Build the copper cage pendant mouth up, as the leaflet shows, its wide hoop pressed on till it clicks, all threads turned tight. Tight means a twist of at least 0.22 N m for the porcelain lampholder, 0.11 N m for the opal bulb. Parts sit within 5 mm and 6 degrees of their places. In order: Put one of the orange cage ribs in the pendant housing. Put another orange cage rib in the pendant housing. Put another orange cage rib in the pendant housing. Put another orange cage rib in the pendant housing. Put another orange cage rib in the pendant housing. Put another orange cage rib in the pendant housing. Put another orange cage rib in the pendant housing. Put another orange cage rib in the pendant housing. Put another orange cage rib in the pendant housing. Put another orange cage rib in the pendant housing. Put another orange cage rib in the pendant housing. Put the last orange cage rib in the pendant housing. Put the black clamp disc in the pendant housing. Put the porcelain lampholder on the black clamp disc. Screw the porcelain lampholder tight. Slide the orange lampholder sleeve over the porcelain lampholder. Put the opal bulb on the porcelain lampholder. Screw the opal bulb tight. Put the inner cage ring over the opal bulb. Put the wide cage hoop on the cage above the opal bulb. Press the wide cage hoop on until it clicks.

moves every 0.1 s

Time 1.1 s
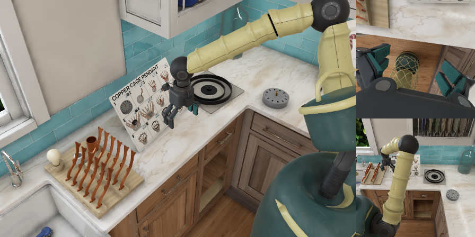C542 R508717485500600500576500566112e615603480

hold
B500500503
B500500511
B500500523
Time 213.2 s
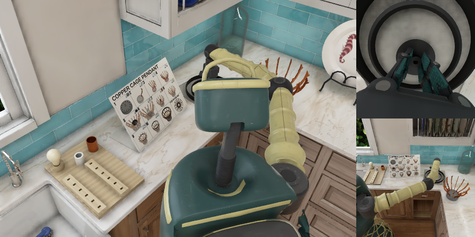C542 R549783630499600500453500588024e614712529

R500488500
R500478499
R499470499
R499469499e501488499
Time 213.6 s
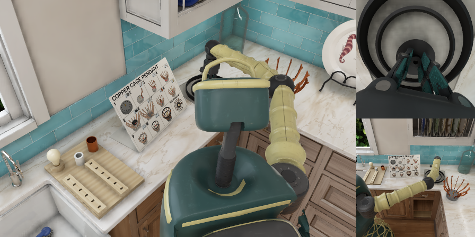C542 R549775630499600500453500589024e614707529

R499472500e500489499
R500481499e499493501
R499487500
R499493499
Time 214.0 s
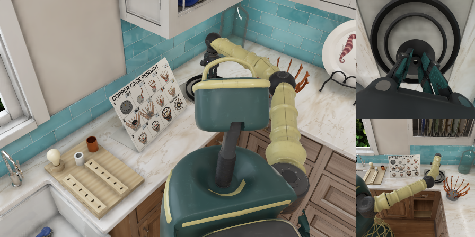C542 R549766630499600500453500588024e614704529

hold
hold
hold
R504495499
R511488497
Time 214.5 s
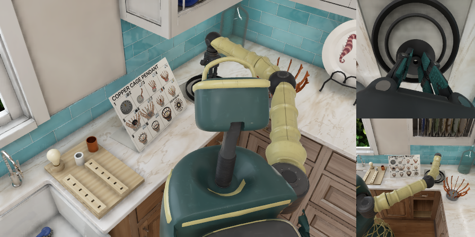C542 R550765630499600500453500588024e615703528

R521478495
R530471493500499500500
R539463491e532484489
R545458489e535484487
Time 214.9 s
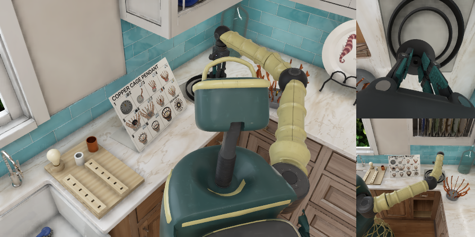C542 R562753628499600501453499588024e626697525

R548456489e535484485
R549456488e533482484
R550458488e532483483
R552461487e532486482
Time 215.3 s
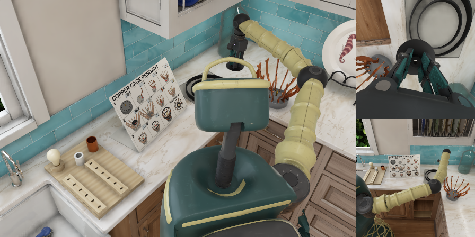C542 R584735623499600501452499588024e642690518

R556465486e533489480
R558471485499499500500e533492479
R560482484e534497479
R561493484e535502477
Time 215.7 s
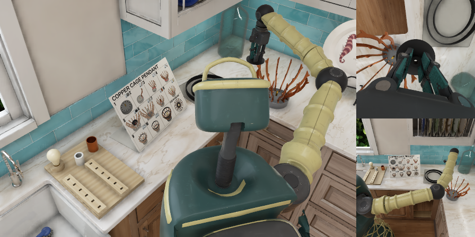C542 R609723618499600500452499588024e657687509

R557509484e534507478
R551523485e533514477
R542539486e530518479
R536550488e526521482
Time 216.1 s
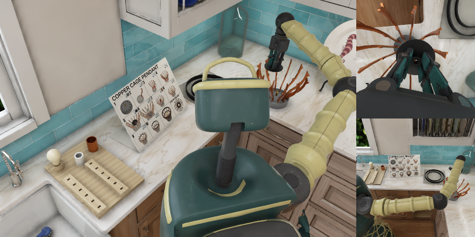C542 R632732612499600500452499588024e672692499

R527555490e521523485
R520554492e516521488
R512547494e511517491
R506537496
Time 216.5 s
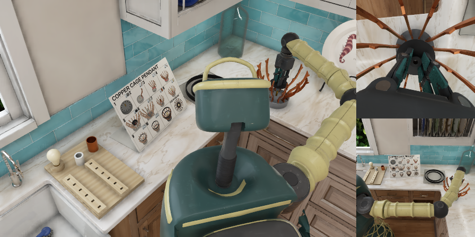C542 R642756609499600500452500588024e679701494

R502524498
R499515499
R498506499
R497500499
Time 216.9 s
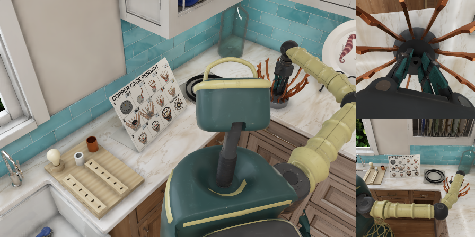C542 R642764608499600500452500588024e680703494

R498498500
hold
hold
R500501500
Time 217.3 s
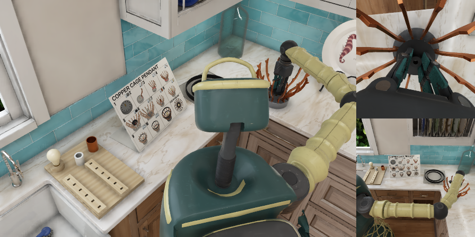C542 R642764609499600500452500588024e680703494

R498502500
R497502500
R498502499
R499502499
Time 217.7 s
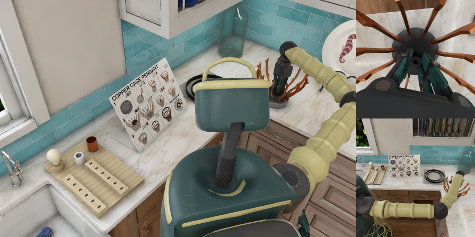C542 R642765609499600500452500588024e679704494

R500503499
R500504499
R499505500
R499504500
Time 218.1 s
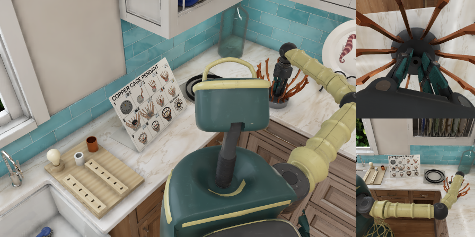C542 R642767609499600500452500588024e679704494

R499504500
R499504499
R499504499
R499505500
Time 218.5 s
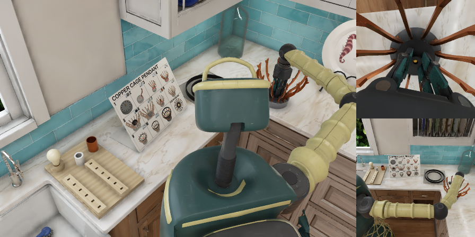C542 R642768609499600500452500588024e679704494

R499507500
R499510500
R500500500
hold
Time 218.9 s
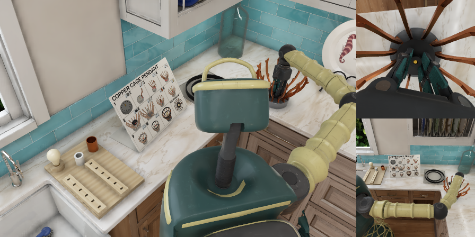C542 R642769609500600500452500588024e679705494

hold
hold
hold
hold
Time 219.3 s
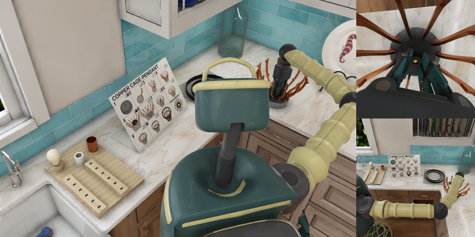C542 R642769609499600500452500588024e679704494

R500500499
R500501499
R499503499
R499503499
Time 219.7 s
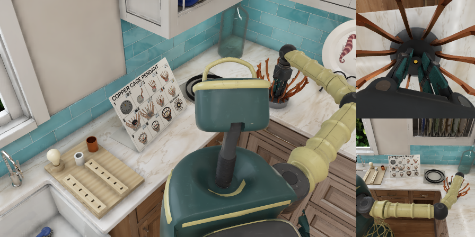C542 R642769609499600500452500588024e680704494

R499504499
R499503499
R499502499
R499501500
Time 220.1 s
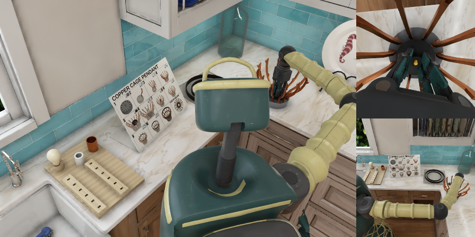C542 R642771609499600500452500588024e680705494

hold
hold
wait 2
R500499499500500500516
hold
